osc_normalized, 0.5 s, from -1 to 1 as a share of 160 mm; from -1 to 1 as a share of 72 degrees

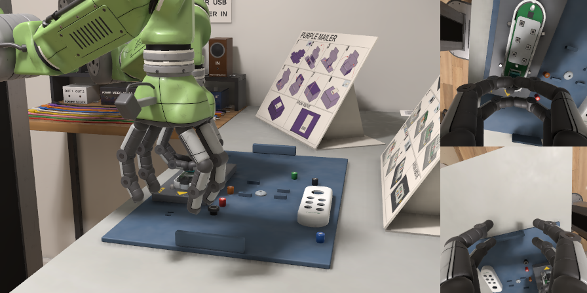R 460 -308 108, 0 0 -100, -97 22 0, 67, tips 18 -42 147, 18 41 147, -18 42 146, -18 -41 147. L 392 -53 57, 0 0 -100, 97 23 0, 0, tips 18 7 130, 18 -8 130, -18 -5 130, -18 6 129. Base. Camera 692 -898 331, -27 93 -25, 96 28 -1

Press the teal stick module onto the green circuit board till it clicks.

[0.000, 0.000, 0.000, 0.000, 0.000, 0.000, -0.06, 0.000, 0.000, 0.000, 0.000, 0.000, 0.000, 0.000, 0.000, 0.000, 0.000, 0.000, 0.000, -0.007, 0.002, -0.118, 0.000, 0.000, 0.000, 1.00, 0.000, 0.000, 0.000, 0.000, 0.000, 0.000, 0.000, 0.000, 0.000, 0.000, 0.000, 0.000, 0.000, 0.000, 0.000]
